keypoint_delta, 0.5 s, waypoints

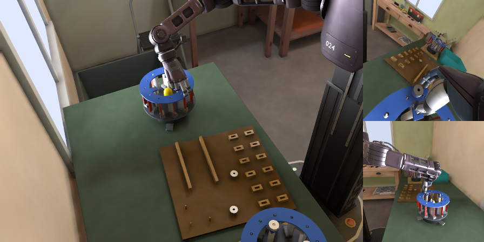R -63 822 922, 13 99 2, 35 -3 -94, 38, tips 13 14 104, 20 64 106, 5 64 105, -9 34 55, -18 33 50. Base. Camera 1853, -6 73 68, 100 9 0

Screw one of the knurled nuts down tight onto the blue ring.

R509498502486500503490501495t500500500i500500500m500500500r500500500l501500500 B500500500
